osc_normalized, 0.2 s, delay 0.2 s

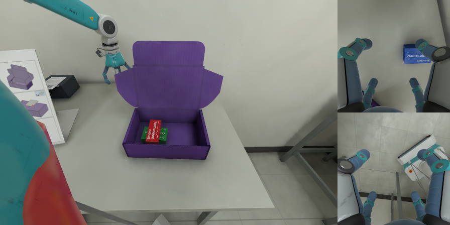R 106 -470 75, 0 0 -100, -13 99 0, 102, tips 0 -58 123, 57 0 123, 0 58 123, -57 0 123. L 397 592 88, 3 1 -100, 52 85 2, 94, tips 0 54 123, 54 0 124, 0 -54 123, -54 0 124. Base. Head 42 42. Camera 138 56 380, 55 50 -67, 67 -74 0

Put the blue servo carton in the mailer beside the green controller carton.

[0.002, 0.000, 0.000, 0.000, 0.000, 0.000, -0.61, 0.000, 0.000, 0.000, 0.000, 0.000, 0.000, 0.000, 0.000, 0.000, 0.000, 0.000, 0.000, 0.092, -0.003, -0.006, 0.014, -0.037, 0.000, -0.50, 0.000, 0.000, 0.000, 0.000, 0.000, 0.000, 0.000, 0.000, 0.000, 0.000, 0.000, 0.000, 0.000, 0.000, 0.000, 0.000, 0.000]
